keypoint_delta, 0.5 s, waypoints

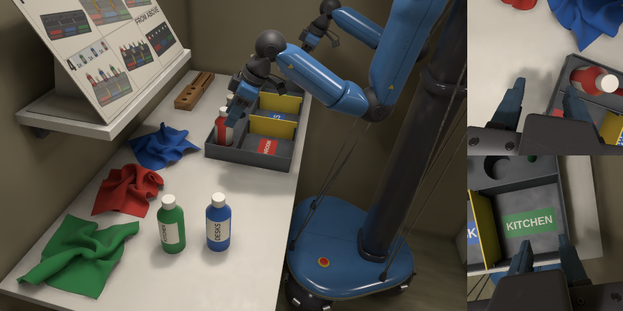R 276 536 1313, -36 93 9, 25 0 97, 36. L 7 499 814, -40 91 4, 8 -1 100, 52. Base. Camera 704, 2 62 79, 100 -3 0

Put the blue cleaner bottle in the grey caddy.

R500500500 L491500378472501439550500455 B500500500
